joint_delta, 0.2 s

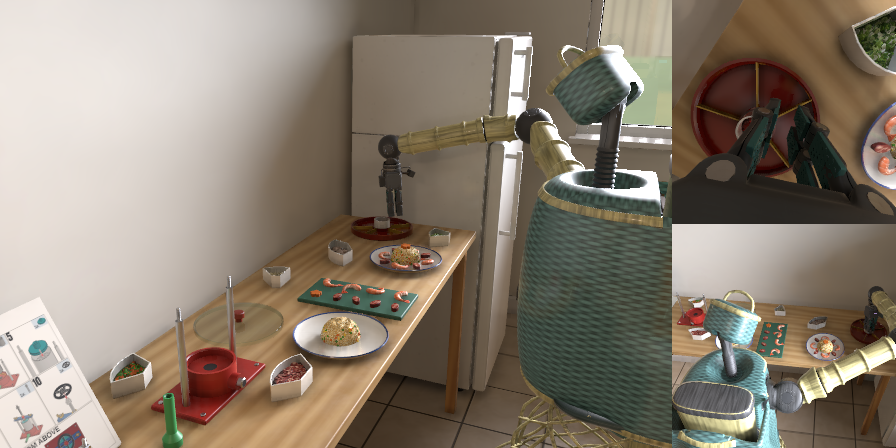R joints 136 60 31 84 -68 -82 -16, 733 -632 92, -9 -4 -100, -44 90 0, 22. Torso joints 455. Base. Camera 35 1391 717, 40 -87 -30, -91 -42 0

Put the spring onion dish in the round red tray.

R562564491591444491335500 T499 B500500500
